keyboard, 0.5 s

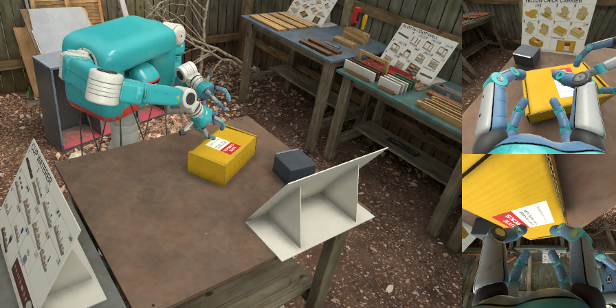R 11 795 1354, 52 76 39, 1 -46 89, 51, tips 0 -34 123, 31 0 123, 0 31 123, -31 0 123. L 36 761 1482, 71 34 -62, -29 -66 -70, 58, tips 0 36 123, 35 0 123, 0 -35 123, -36 0 123. Base. Camera 1706, 5 55 83, 100 -9 0

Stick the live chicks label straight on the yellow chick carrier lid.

R> a37 r44 s28 z7 thumb 0 -2 0 index 4 0 0 middle 0 4 0 ring -4 0 0
